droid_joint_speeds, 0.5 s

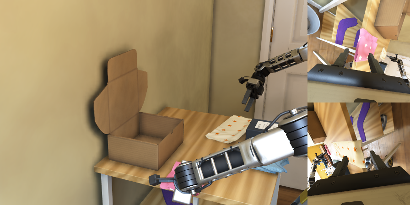R joints 51 92 -81 80 -31 64 -23, 357 -457 43, 26 67 -69, -16 -68 -72, 66. L joints 100 69 -135 83 164 -48 -29, 463 324 46, 25 -72 -64, -4 -67 74, 58. Torso joints 358. Base. Camera 237 1242 652, 31 -89 -34, -95 -32 0

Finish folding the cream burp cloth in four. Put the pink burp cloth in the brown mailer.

[-0.09, 0.20, -0.12, 0.05, 0.24, -0.05, -0.20, 0.40, -0.10, -0.22, 0.10, -0.09, 0.03, -0.02, 0.00, 0.47, 0.000, 0.007, 0.000, 0.115]
